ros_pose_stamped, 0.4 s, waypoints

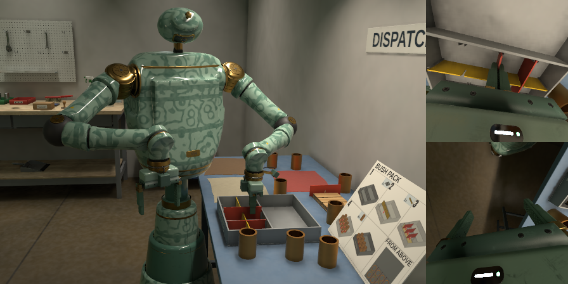R 352 -239 156, 0 0 -100, 0 100 0, 110. L 358 124 60, 0 -1 -100, 89 -45 0, 2. Base. Camera 1352 -695 634, -81 53 -24, 54 84 1
right_pose: {position: {x: 0.3523, y: -0.2388, z: 0.1555}, orientation: {x: 0.000, y: 1.000, z: 0.000, w: 0.001}}
right_gripper: {position: 0.1100}
left_pose: {position: {x: 0.3583, y: 0.1243, z: 0.0595}, orientation: {x: 0.851, y: 0.525, z: -0.003, w: 0.003}}
left_gripper: {position: 0.0023}
base: {forward: 0.0000, left: 0.0000, turn_left: 0.000}

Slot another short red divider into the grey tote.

right_pose: {position: {x: 0.3520, y: -0.2386, z: 0.1557}, orientation: {x: 0.000, y: 1.000, z: 0.000, w: 0.001}}
left_pose: {position: {x: 0.3567, y: 0.1250, z: 0.0481}, orientation: {x: 0.851, y: 0.525, z: -0.004, w: 0.000}}
left_gripper: {position: 0.0004}
base: {forward: 0.0001, left: 0.0001, turn_left: 0.000}
